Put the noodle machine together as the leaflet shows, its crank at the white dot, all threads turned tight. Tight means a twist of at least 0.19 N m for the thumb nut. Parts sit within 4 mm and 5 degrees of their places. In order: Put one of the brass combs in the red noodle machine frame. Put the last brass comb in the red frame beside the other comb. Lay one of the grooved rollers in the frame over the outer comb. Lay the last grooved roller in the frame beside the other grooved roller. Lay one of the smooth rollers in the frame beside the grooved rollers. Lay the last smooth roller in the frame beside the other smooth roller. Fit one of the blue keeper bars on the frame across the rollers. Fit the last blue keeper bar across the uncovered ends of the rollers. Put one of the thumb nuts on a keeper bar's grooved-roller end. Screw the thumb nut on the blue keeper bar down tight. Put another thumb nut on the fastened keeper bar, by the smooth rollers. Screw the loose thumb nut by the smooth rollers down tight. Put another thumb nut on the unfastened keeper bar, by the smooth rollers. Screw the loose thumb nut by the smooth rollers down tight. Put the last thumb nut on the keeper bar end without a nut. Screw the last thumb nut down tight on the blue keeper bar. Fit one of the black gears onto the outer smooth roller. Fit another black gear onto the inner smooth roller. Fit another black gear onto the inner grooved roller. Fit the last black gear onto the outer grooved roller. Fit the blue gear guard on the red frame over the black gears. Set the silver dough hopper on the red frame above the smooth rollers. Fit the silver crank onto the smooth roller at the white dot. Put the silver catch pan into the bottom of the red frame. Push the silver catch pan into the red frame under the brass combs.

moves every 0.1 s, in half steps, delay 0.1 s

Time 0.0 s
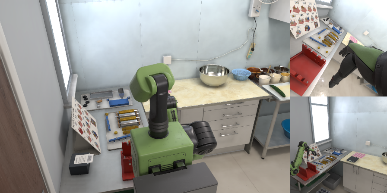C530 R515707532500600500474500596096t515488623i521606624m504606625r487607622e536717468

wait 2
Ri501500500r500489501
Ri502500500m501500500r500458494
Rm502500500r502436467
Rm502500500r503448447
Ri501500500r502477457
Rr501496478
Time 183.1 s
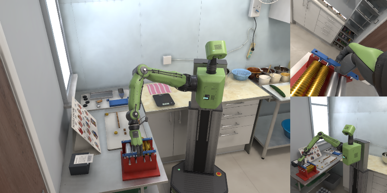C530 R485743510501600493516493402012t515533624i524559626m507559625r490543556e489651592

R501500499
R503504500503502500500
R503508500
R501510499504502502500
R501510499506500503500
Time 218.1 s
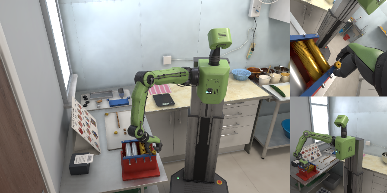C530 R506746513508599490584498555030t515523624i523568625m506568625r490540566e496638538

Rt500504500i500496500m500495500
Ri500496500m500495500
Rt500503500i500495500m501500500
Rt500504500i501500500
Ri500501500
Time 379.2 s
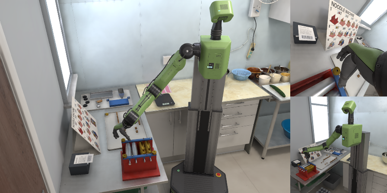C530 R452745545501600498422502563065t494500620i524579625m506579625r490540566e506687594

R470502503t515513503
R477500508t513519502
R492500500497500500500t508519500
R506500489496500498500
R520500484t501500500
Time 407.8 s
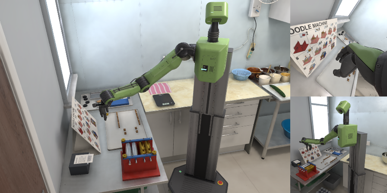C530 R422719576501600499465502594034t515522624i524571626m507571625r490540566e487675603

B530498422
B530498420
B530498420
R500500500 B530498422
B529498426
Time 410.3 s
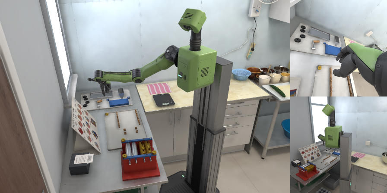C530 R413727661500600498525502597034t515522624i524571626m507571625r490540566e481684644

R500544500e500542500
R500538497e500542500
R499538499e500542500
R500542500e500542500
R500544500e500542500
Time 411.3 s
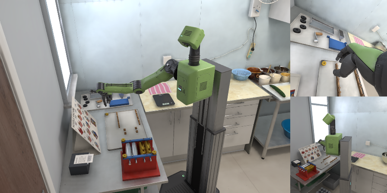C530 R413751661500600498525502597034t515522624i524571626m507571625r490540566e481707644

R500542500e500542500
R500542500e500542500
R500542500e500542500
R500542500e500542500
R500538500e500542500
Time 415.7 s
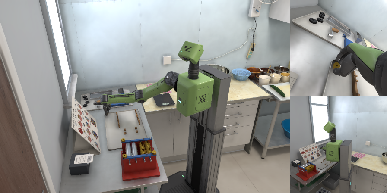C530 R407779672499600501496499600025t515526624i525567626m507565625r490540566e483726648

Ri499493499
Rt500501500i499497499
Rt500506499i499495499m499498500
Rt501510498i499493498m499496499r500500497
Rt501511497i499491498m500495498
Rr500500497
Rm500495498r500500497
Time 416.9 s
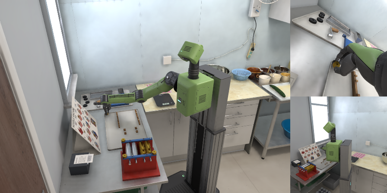C530 R407779673499600501496499600018t516532623i525567625m506563624r490541559e483726648

R499498493497502497500r500501498
R499478493499506496500
R495458494500506500500t499505499i498490498m500497499
R492446494503500506500t500503499i499496499m500499500r500501499
R478452491508478514500t500503499i499498500m500499500
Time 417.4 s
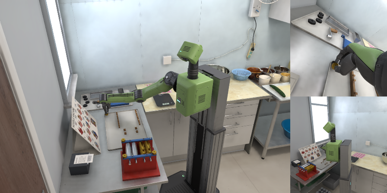C530 R406773671499600501499499600007t515537622i523558624m506559623r490542556e482724649

R464466485513454523500t500496502i501502501m500501502r500498510
R460478475517438527500t499497503i501500502m500499502
R464486468520432528500m500498502
R473488462520430525500t500503501i500497501m500496501
R484490466516442520500t500505500i500494500m500495500
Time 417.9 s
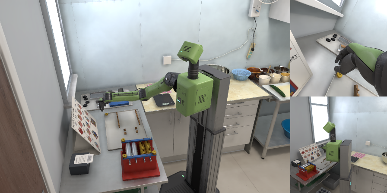C530 R397765666475596510455479587009t515534625i524558626m506558625r490540566e494727661

R494496481508470512500t500506500i500494500m500494500
Rt500505500i500494500m500495500
R496502498500500500500t500504500i500497500m500499500
R499500499t500505498i499495498m500497498r500500499
Rt501509497i498495498m500495498r500500497
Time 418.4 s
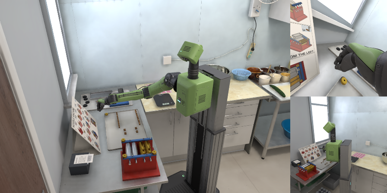C530 R395764663467594509440471575000t515541625i524552626m506552626r490540566e497727664

Rt501511496i498494497m500494497
R500500500t501504499i499498499m500498499r500500497
R501500501499504499500t500502499i500499499m500499499
R507504510496516496500t500493500i501508501m500508501r500500499
R511508520492528494500t500480501i501517502m501518501r500500503
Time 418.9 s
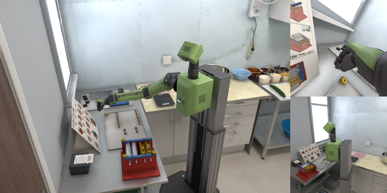C530 R396764663468594509442472577000t515542624i524551625m506551625r490540562e496727663

R513510526489538491500t500473501i501525501m501523501r500500504
R517512530489542488500t500478500i499517499m500521500
R520512530488544487500i499513498
R522512532489544485500i499507499
R520512533489542485500
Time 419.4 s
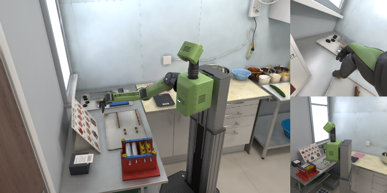C530 R400768671480598509472486595047t515515624i524576625m507578626r490540566e489727656

R520512533489540485500
R520512533489538483500
R519512532491532484500
R516510526491522487500
R513508520493514490500
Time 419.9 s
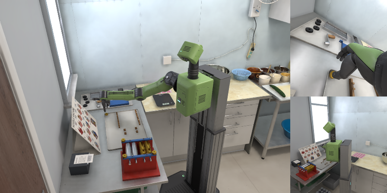C530 R405771679497600503504497600050t515514624i524579625m507579626r490540566e480721650

hold
R503500503
R501498501500500500500
hold
hold
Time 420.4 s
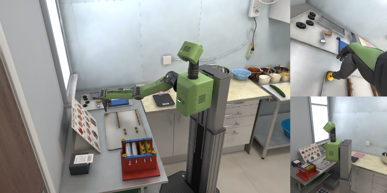C530 R407772681500600500509500600050t515514624i524579625m507579626r490540566e479719649

R500508497500498500500
R500516497500496500500
R499520499500494500500
R499520499500494500500
R499520499500494500500
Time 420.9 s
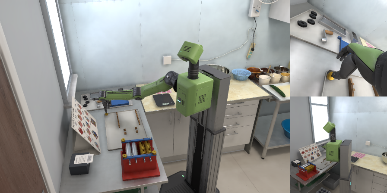C530 R407775681500600500505500600050t515514624i524579625m507579626r490540566e480721649

R501518499
R507510496501504501500
R517510492501514499500
R522510491501518499500
R524510491503520497500
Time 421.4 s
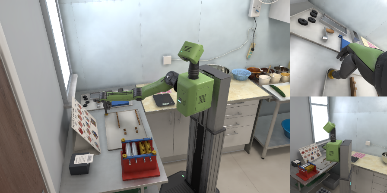C530 R408777680500600500510500600048t517516624i524579625m507579626r490540566e480721648

R529510490503518497500t497498501
R530508491504518496500t496500501
R526504492503518497500t498502500
R522498491503516497500t499505500i500496500m500495500
R513490488501510499500t500505500i500495500m500494500
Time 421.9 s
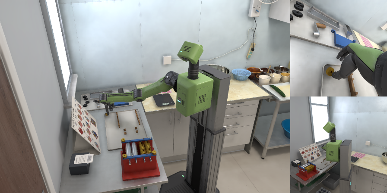C530 R414778677501600502526498596050t514514625i524579625m507579626r490540566e481724648

R503480483t501505500
R495478477500496500500t501501500i500499500m500499500
R492478471499490501500t501505499i500498500m500497499r500500499
R491480470499488501500t500503500i500497500m500499500r500499500
R492482471499488501500t500504499i500498500m500497499r500500499
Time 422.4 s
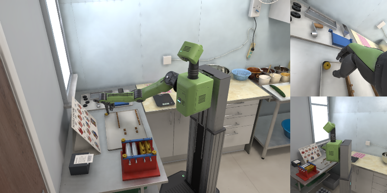C530 R414773671501600502525498597038t515520624i523574625m507572625r490540566e482725647

R495490483t500500501i500499500m500501500r500500501
R497496494499496499500t500499500
Rt500499500
R500500500500500500500
R500500503t500496500i500504500m500504500
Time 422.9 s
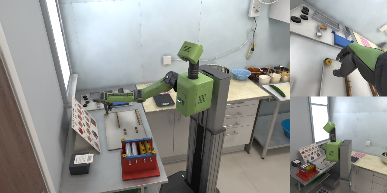C530 R413771668501600501520499598036t515521624i523573625m507573625r490540567e482725647

R494504514500498500500t500493500i500507500m500507500
R488508528500494500500
R485510533500490500500
R483510535500490500500
R483510535499488501500
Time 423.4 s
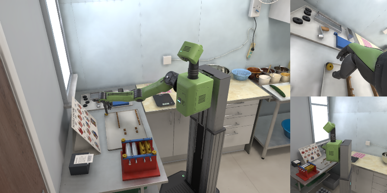C530 R410774675501600501514499599050t515515624i523579625m507579625r490540567e481723648

R483510532499488501500
R488512525501488501500
R492514515501490501500
R496518507500492500500
R499518501500494500500
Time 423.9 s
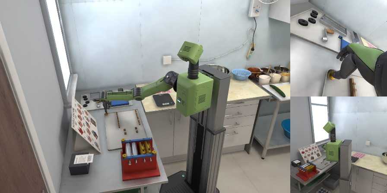C530 R407777681500600500504500600050t514514624i523579625m507580625r490540567e480721649

R500516497500496500500
R501516499
hold
Rt503499501
Rt504499501
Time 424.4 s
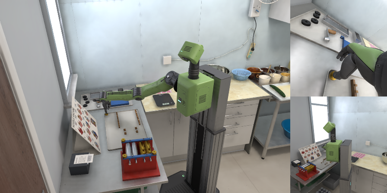C530 R406777681499600499502501600050t512515624i523579625m507580625r490540567e479720648

R508510500t505499501
R508504500503504497500t505499501
R507498502t505499501
R501494501
R494492505501494501500
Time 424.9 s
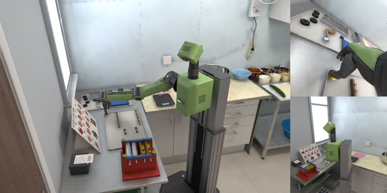C530 R406777681500600500503500600051t517514625i523579625m507580625r490540567e479720648

R485492511501486501500t499500499
R480496511501480501500t498500499
R477500511500478500500
R480504508500480500500t498500500
R487512504500486500500
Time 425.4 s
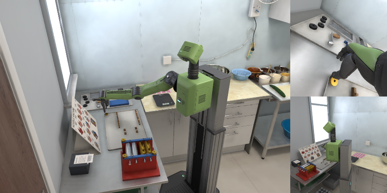C530 R401776684500600500487500599051t516514624i523579625m507580625r490540567e478719649

R497514500
R507508496501504501500
R513504493501512501500
R514502492500514500500
R517502492499514499500
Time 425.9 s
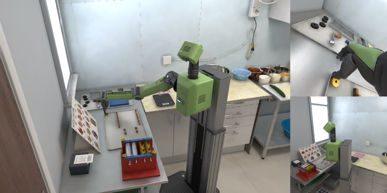C530 R403778683499600500490500600050t515514624i523579625m507580625r490540567e479720649

R519500491501516499500
R520500489500516500500
R519500491500516500500
R519502491500516500500
R519502491501516499500
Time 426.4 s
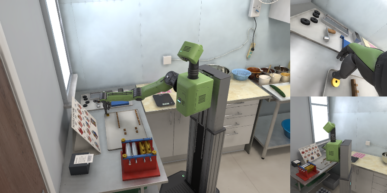C530 R407778680500600500505500600050t515514624i523579625m507580625r490540567e480722649

R514496492501514499500
R507480496500510500500
R503472494500508500500t500505500i500495500m500495500
R505476485500508500500
R509484472500508500500i500495500m500495500
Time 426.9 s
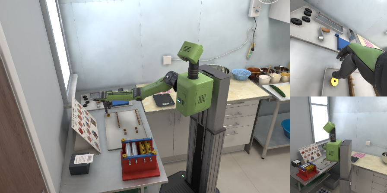C530 R410774678500600501516499599044t515517624i523576625m507576625r490540567e480722649

R513488464500508500500t500500499i501500500m499500500
R514490462500508500500t500504500i500498500m500498500r500500499
R513492464t500501500i500498500
R511494471t500502500i500499500m500499500
R506496486t500506499i500496499m500496499r500500498
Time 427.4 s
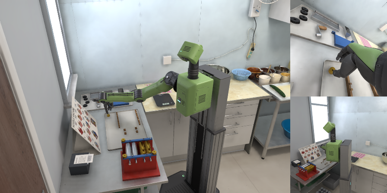C530 R413772669500600502521498598038t515520624i524573625m506573625r490540566e482725647

Rt500501500i500499500m500499500r500500501
Rt500505500i500498500m500498500r500500499
Rt500498501i500501501m500501501r500500501
R497498497t500501500i499500500m500499500
R492496494497494500500t500498500i500500501m500500501
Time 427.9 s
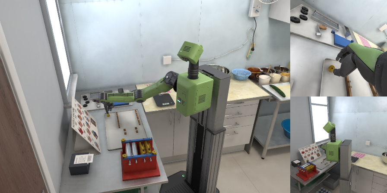C530 R413771668500600501520499598033t515523624i524572625m506572625r490540566e482725647

R490496493497492500500i500499500
R495498494
R497498497500498500500m500500499
Rm500500499
R500500500i500501500
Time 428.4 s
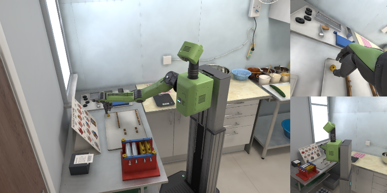C530 R411771667500600500516500599034t515522624i524571625m506571625r490540566e481724647

R500508500
R500522500500496500500
R500530500500494500500
R500532500
R501530499499496501500
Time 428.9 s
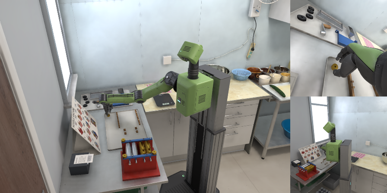C530 R411776667500600500514500599034t515522624i524572625m506571625r490540566e482726646

R500528497499494501500
R500520500
R501510501
hold
Rt500503500i500496500m500497500
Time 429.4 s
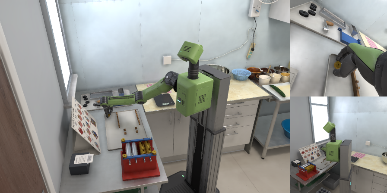C530 R411781667500600499511501599034t515522624i524571625m506571625r490540566e483727646

Rt500504500i500495500m500496500
Rt500504500m500496500
Rt500504500i500494499m500496500
Rt500503500i500494499m500496500
Rt500503500i500495500m500496500
Rt500504500i500496500m500496500
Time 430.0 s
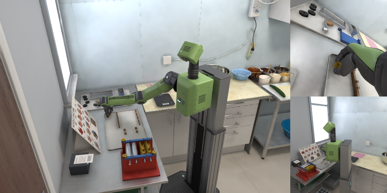C530 R411781667500600499511501599022t515528624i524564625m506565625r490540566e483727646

Rt500499500i500502500m500496500
Rt500501500i500499500m500499500
Rt500506498i499497499m500498499r500500499
Rt501511497i499494499m500497498r500500497
Rt501509498i499496499
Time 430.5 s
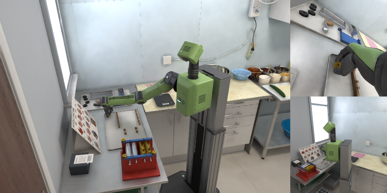C530 R411781667500600499511501599019t515529624i524563625m506563625r490540565e483727646

Ri499496499r500500497
Ri499495499r500500497
hold
Rt500508498m500496499r500500497
Rr500501497
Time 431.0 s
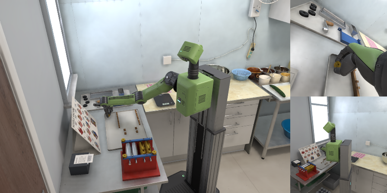C530 R411781667500600499511501599019t515529624i523563626m506563625r490540561e483727646

R500498500
R499484499500502500500t500509498r500501498
R499468499500504500500r500501498
R499454499501506501500
R496450498503502503500i500495498r500501499
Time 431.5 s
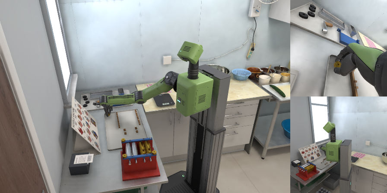C530 R411776667500600500513500599018t515530624i523563626m507563625r490542557e482726646

R480454494507480513500r500501499
R465464489511456523500t500510497m499495498
R461476482515442527500i499495499
R461486476516434526500
R467490471519430526500t501510498
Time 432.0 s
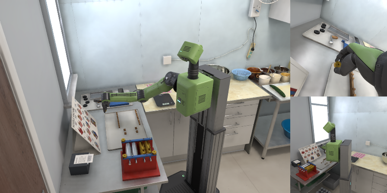C530 R403767665482598506481491598018t515530624i524563625m506563625r490543556e491728656

R474490467519430526500
R483488464520430522500
R490486460521428519500
R496484455522428518500
R503482453524428514500
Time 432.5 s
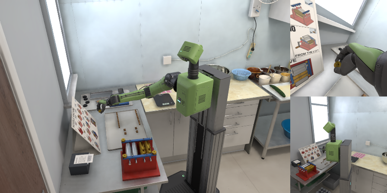C530 R397763655459591504430466563018t515530624i524563626m506563625r490543556e503724672

R507482452525428512500
R513480450524428511500
R520480448524428508500
R524478447525428507500
R527476447525428504500
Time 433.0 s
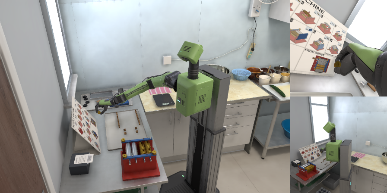C530 R400757641451587494413451497018t515530624i524563626m506563625r490543556e506707684

R530476447527428502500
R534476446525426501500
R537474446526426498500
R540472449526428498500
R543470449526428498500
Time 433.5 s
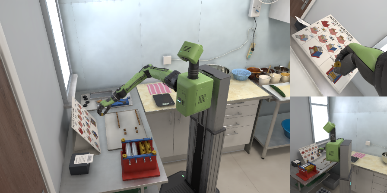C530 R410751626457589484439458433018t515530624i524563626m506563625r490543556e497682686

R544468451526426495500
R548466452526426492500
R550466454524428491500
R553464454523428489500
R555462457524428488500t500510497i499494498
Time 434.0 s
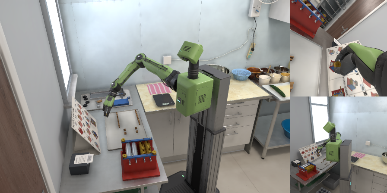C530 R424743613475595482496480402018t515530624i524563626m506563625r490543556e483657672

R558460460525428485500
R558458462523430484500
R555460465522436482500
R548466472519448482500
R536474480515460486500
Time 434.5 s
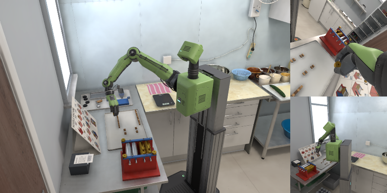C530 R440734602497600494554496416018t515530624i524562625m506563625r490543556e473639646

R519486491509476492500
R507494499
hold
hold
hold
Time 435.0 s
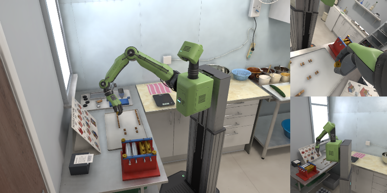C530 R444731601503600499565497424018t515530624i524562625m506563625r490543556e472637641

hold
B499500502
B494500510
B488500522
B481499535
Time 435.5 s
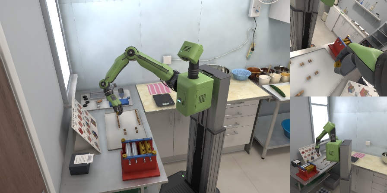C530 R445731599504600499567497426018t515530624i524562625m506563625r490543556e473637639

R504498499 B475499546
R503498497 B469498555
B465498564
R503498500 B461498570
B459497573
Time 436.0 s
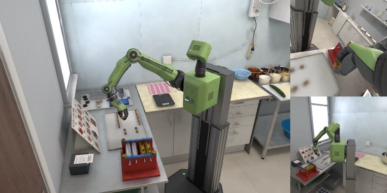C530 R458731581503600500580497440018t514530624i524562625m506563625r490543556e478637625

B457497577
B458497577
B458497575
B461497571
B464498564
